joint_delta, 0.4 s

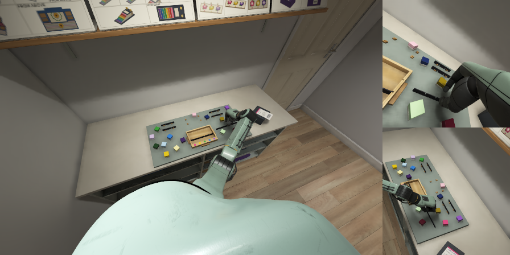R joints 61 37 64 30 -71 -46, 521 -566 83, 10 -3 -100, 95 -29 10, 6, tips 19 39 149, 21 74 150, 8 53 90, -14 48 80. Torso joints 654. Base. Camera 96 -35 826, 54 -28 -79, -46 -89 0

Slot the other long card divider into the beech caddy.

R518571347530560436501t500501500i500500500m500500500r500500499 B500500500
